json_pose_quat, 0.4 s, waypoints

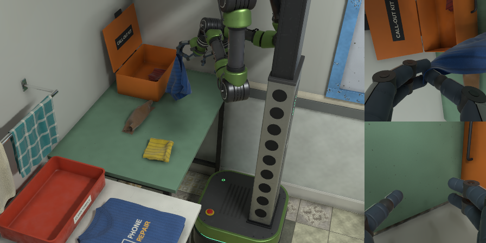R 302 -255 132, 47 0 -88, 88 0 47, 60, tips 0 -39 145, 12 38 147, -12 38 147. L 387 -23 323, 83 -22 -51, -46 24 -85, 0, tips 0 5 142, 12 -2 146, -12 -3 143. Base. Camera -290 1824 1401, 27 -75 -60, -94 -34 1
{"right": {"position": [0.302, -0.255, 0.132], "rotation": [0.171, 0.685, 0.688, 0.170], "gripper": 0.060, "thumb": [0.000, -0.039, 0.145], "index": [0.012, 0.038, 0.147], "middle": [-0.012, 0.038, 0.147]}, "left": {"position": [0.387, -0.023, 0.323], "rotation": [0.321, -0.491, 0.717, -0.376], "gripper": 0.000, "thumb": [0.000, 0.005, 0.142], "index": [0.012, -0.002, 0.146], "middle": [-0.012, -0.003, 0.143]}, "base": [0.000, 0.000, 0.000]}

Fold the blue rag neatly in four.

{"right": {"gripper": 0.059}, "left": {"position": [0.382, -0.039, 0.322], "rotation": [0.326, -0.566, 0.662, -0.366], "thumb": [0.000, -0.008, 0.135], "index": [0.012, 0.013, 0.138], "middle": [-0.012, 0.003, 0.140]}}
